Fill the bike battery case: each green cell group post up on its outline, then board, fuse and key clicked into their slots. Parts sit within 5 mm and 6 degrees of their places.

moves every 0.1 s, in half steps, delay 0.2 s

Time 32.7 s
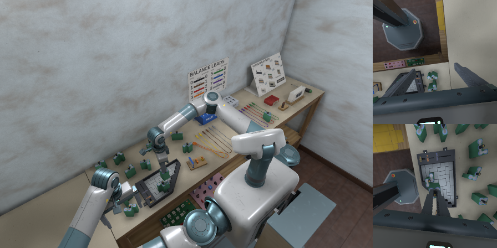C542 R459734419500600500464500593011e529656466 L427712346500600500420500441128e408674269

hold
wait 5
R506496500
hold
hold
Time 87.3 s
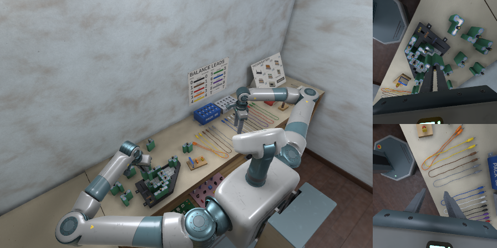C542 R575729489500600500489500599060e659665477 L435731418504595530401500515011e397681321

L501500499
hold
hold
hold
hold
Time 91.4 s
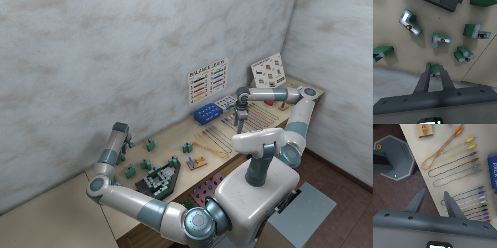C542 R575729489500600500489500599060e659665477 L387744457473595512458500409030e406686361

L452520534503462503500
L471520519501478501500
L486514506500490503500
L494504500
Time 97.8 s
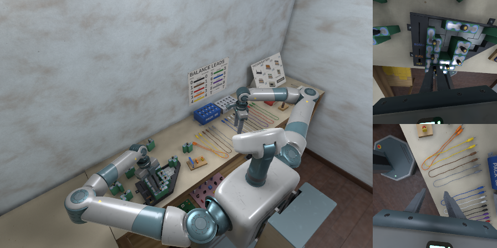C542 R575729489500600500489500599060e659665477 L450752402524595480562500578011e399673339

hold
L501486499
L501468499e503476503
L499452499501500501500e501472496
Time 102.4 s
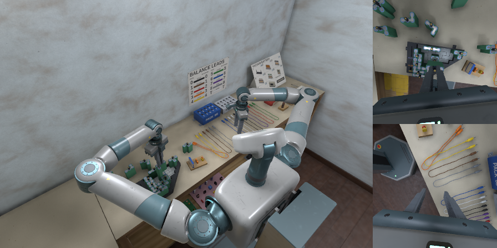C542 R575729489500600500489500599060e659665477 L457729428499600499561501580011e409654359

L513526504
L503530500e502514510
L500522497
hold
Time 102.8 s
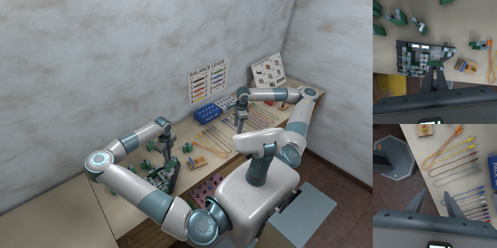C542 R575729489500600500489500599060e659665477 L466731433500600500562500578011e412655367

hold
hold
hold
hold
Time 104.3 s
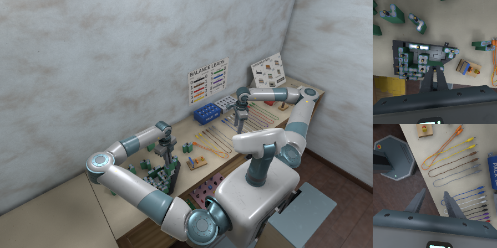C542 R575729489500600500489500599060e659665477 L465738433500600500562500578011e412658368

L500564497
L500550497
L500530497
hold
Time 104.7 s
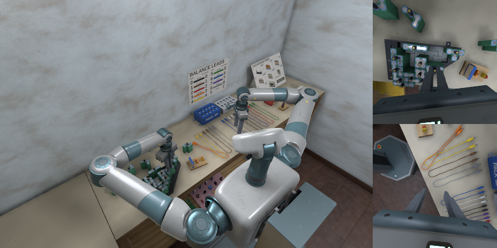C542 R575729489500600500489500599060e659665477 L465751433500600500563500578011e411665370

hold
hold
L500500497500500500510
L500500497500500500509
hold
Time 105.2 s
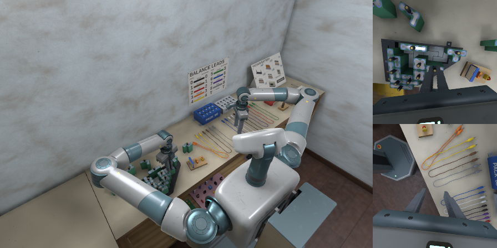C542 R575729489500600500489500599060e659665477 L465754433500600500563500578011e411668370

hold
L500488497
L500468497
L501452501e504468498
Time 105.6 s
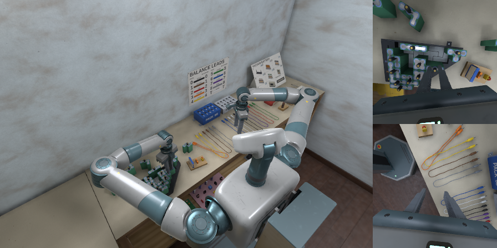C542 R575729489500600500489500599060e659665477 L465754433500600500563500578021e411668370

L504448507
L516456529500502500510
L535474563
L556488599500504500500
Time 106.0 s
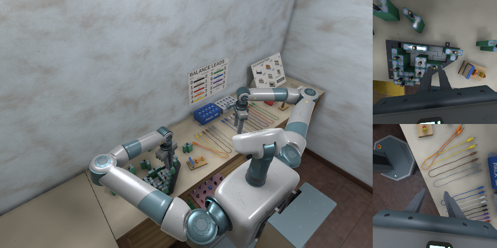C542 R575729489500600500489500599060e659665477 L466747434500600500563500578023e412663370

L569496628500504500500
L578498645500506500500
L583498652503506500500
L581500647503506500500
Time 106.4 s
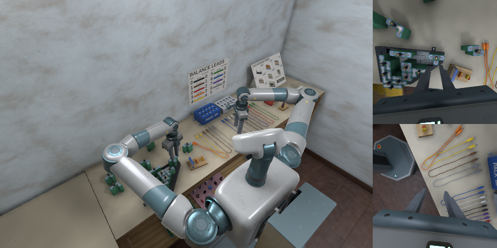C542 R575729489500600500489500599060e659665477 L475745452500600499564501576030e421663383

L578506639
L563514614503504500500
L544520579
L523520543
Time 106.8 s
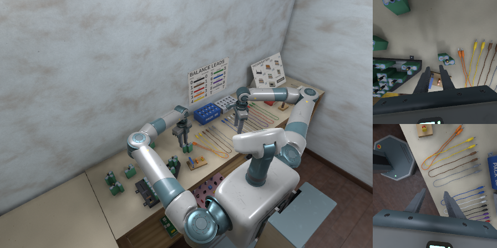C542 R575729489500600500489500599060e659665477 L488745476500600499567501574030e441666403

L508514518
hold
hold
hold
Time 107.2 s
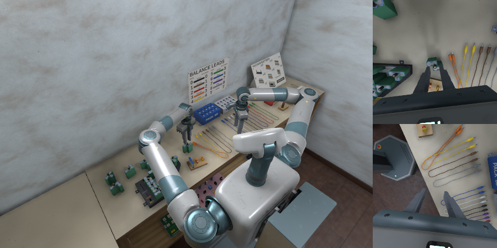C542 R575729489500600500489500599060e659665477 L493748484500600499568500574030e451670411

L500520497
L500538497
L498542496
L498530496501500501470
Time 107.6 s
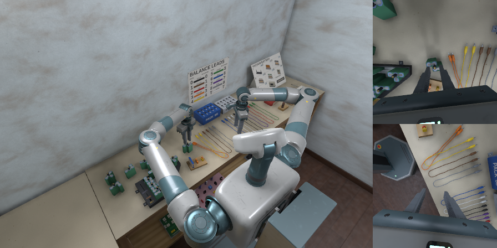C542 R575729489500600500489500599060e659665477 L493750485500600500568500574030e451671411

hold
L500504497
hold
L500498497
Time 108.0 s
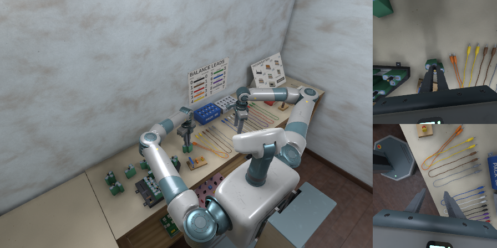C542 R575729489500600500489500599060e659665477 L493755485500600500568500574011e451674411

L500480497
L500454497
L500416497
L497388492
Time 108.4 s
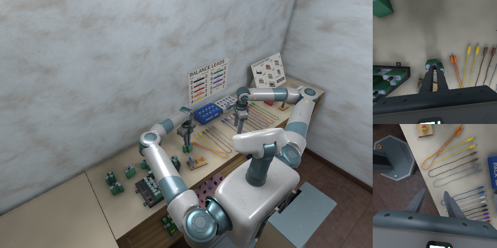C542 R575729489500600500489500599060e659665477 L493754485500600500568500574011e451674411

L482380478499502499500e488432483
L463388460499504499500e466432466
L434420433499506499500
L409452407500508500500
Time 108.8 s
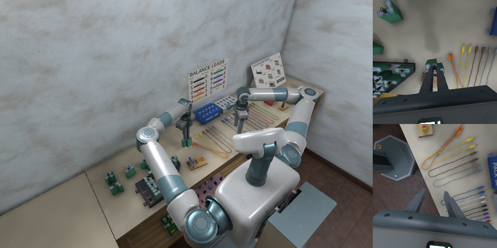C542 R575729489500600500489500599060e659665477 L491737483500600500568500573011e450664409

L392478390500510500500
L384490381500510500500
L383498379499510499500
L383498379499510499500
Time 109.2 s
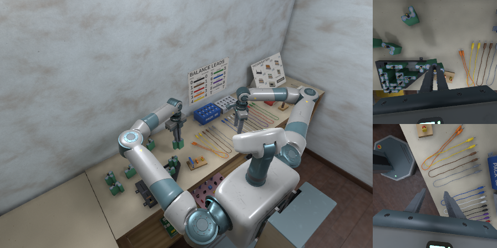C542 R575729489500600500489500599060e659665477 L476729468500600501571500570011e435657397

L383498379497512500500
L381498378499512501500
L381498378499512501500e426506368
L386498382500510500500e436508366
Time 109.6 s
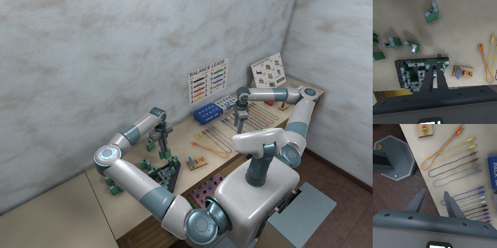C542 R575729489500600500489500599060e659665477 L459729451500600501575499566011e417657376

L400498396499508499500e451508383
L419502416499506499500
L447508445
L472516471499504501500
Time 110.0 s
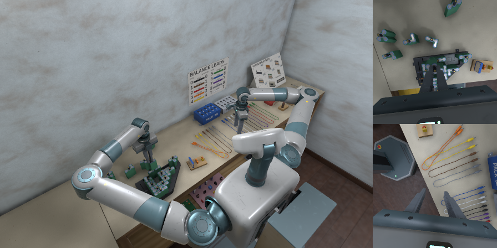C542 R575729489500600500489500599060e659665477 L437729430500600501579499561011e405658353

L490526488
L498530496
L500522497
L500510497
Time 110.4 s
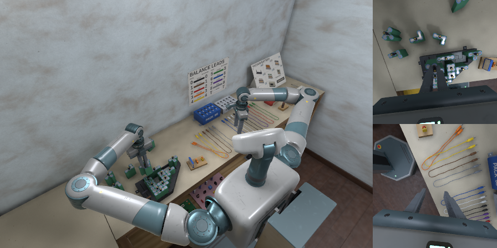C542 R575729489500600500489500599060e659665477 L432732425500600500581500559011e402660345

hold
hold
hold
hold
hold
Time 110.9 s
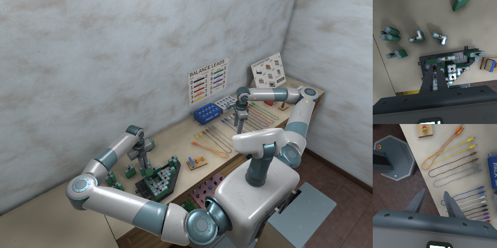C542 R575729489500600500489500599060e659665477 L432735425500600500581500559011e402662345

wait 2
L503510497
L503524497
L503544497
L501556499
L500568497
L500570497
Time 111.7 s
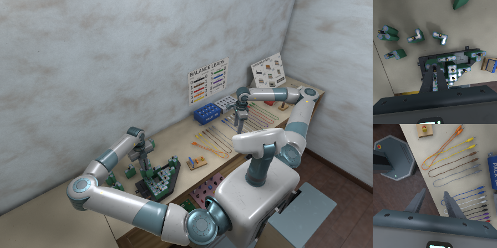C542 R575729489500600500489500599060e659665477 L432738425500600500581500559011e402664346

L500562497
L500550497e500524508
L501530499e500514506
Le502504507
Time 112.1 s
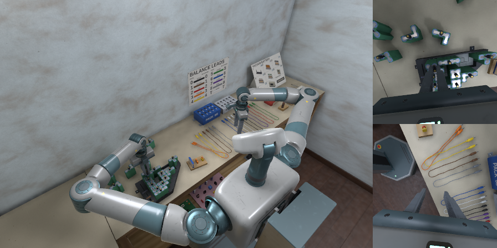C542 R575729489500600500489500599060e659665477 L432750425500600500581500559011e401671347

hold
hold
hold
L500500497500498500510
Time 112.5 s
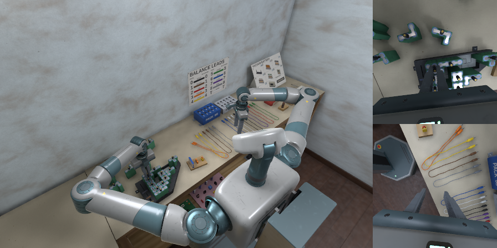C542 R575729489500600500489500599060e659665477 L432754425500600500581500559011e401672347

L500500497500498500509
hold
hold
L501496499
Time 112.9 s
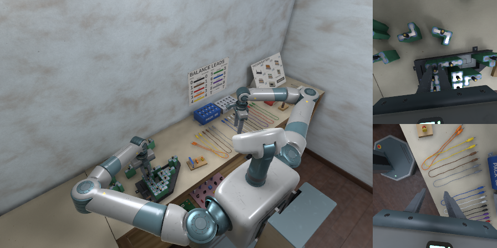C542 R575729489500600500489500599060e659665477 L432754425500600500580500560020e401672347

L501482499
L500464497500502500500
L497450497
L492446500500502500510
L471460511500504500500
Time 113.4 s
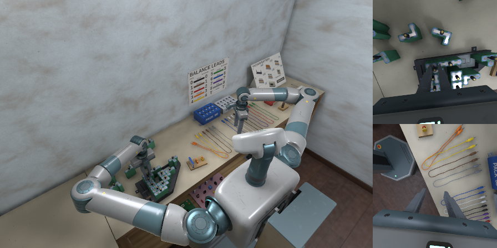C542 R575729489500600500489500599060e659665477 L433752425500600500580500560020e401671347

L443476523500508500500
L408492537500512500500
L383498546500516500500
L377504549501516501500
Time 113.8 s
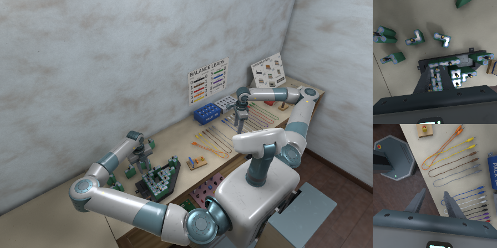C542 R575729489500600500489500599060e659665477 L430745426500600500581500558030e401668347

L384510545501514501500e510512534
L415518532501510501500
L447522519501506501500
L475518506
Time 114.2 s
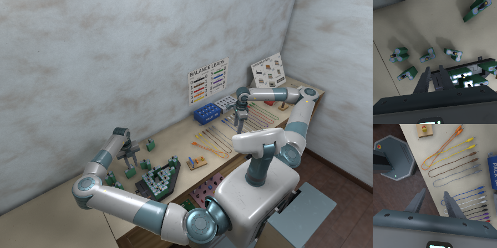C542 R575729489500600500489500599060e659665477 L411745434500600499586500551030e402670351

hold
hold
hold
hold
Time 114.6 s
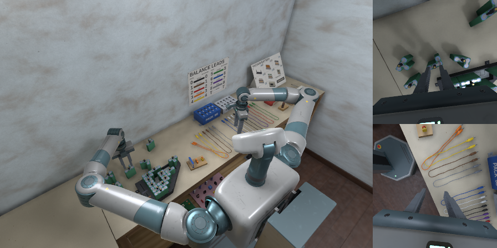C542 R575729489500600500489500599060e659665477 L402748438500600500588500548030e403672353

hold
hold
L501498499
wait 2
L500520500
L500538500500502500500
L501542499
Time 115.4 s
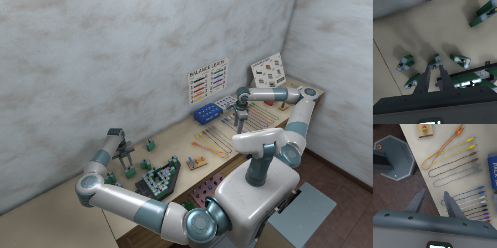C542 R575729489500600500489500599060e659665477 L402749438500600500588500548030e403672353

L501530499500500500470
hold
L500504497
hold
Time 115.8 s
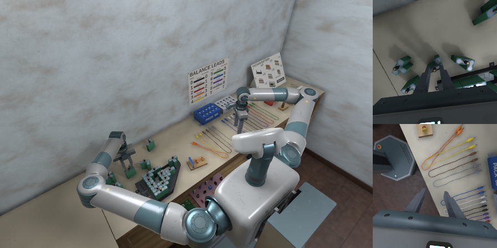C542 R575729489500600500489500599060e659665477 L402755438500600500588500547015e403675354

L500496497
L500478497
L500452497
L503412497
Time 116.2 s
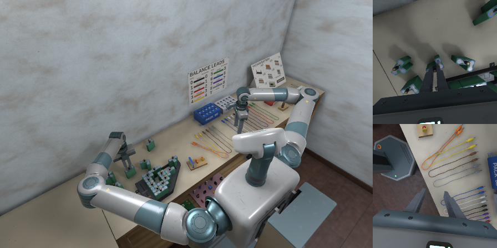C542 R575729489500600500489500599060e659665477 L402755438500600500588500548011e403675354

L507384496500504500500
L518378490500520500500
L533390482500538500500
L557424471500566500500e499462480
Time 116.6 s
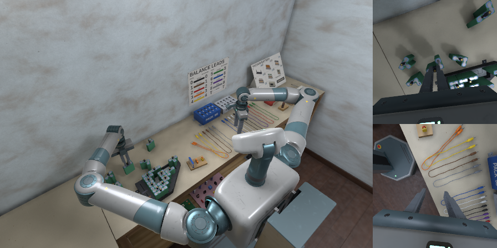C542 R575729489500600500489500599060e659665477 L402744438500600500588500547011e403670353

L577458459500586500500e495480473
L590484453500602500500e493492472
L596494450499608499500e494498475
L596496450499612499500
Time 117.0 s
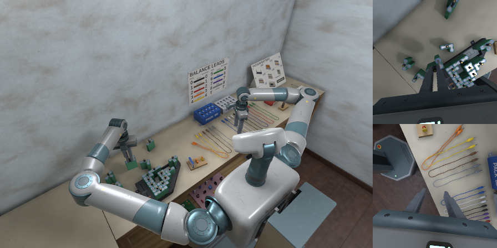C542 R575729489500600500489500599060e659665477 L412729433499600500600501509011e403662349

L599498450499612499500
L599498450499612499500
L596500450499608499500
L585500456499596499500e500504503
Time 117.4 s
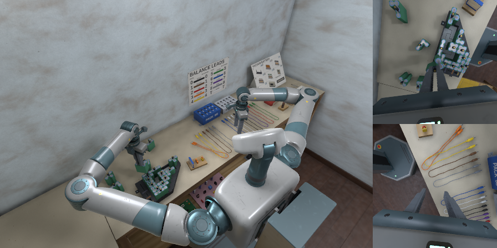C542 R575729489500600500489500599060e659665477 L429729425499600501585501447011e402662344

L571500465499580499500e502502507
L547506476499554499500e500504506
L528516485499530499500e499510504
L511526491e499516504
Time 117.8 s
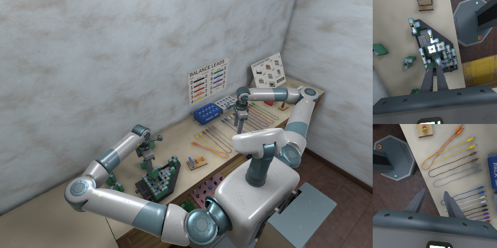C542 R575729489500600500489500599060e659665477 L442729419499600500545501410011e401663344

L504532496e497520503
L500524497e497514500
L500512497501500499500
hold
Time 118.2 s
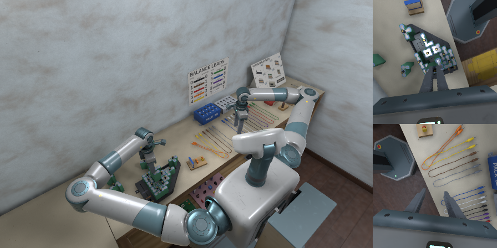C542 R575729489500600500489500599060e659665477 L444734417500600500537500407011e401665344

L501498499
hold
hold
hold
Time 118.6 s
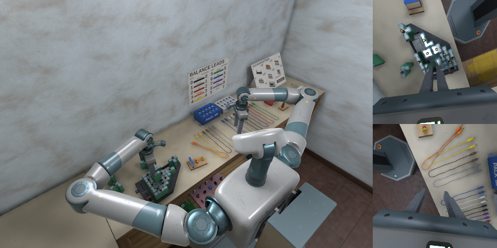C542 R575729489500600500489500599060e659665477 L444735417500600500537500407011e401666344

L500510497
L500522497499502501500
L500542497
L500556497
L500568497
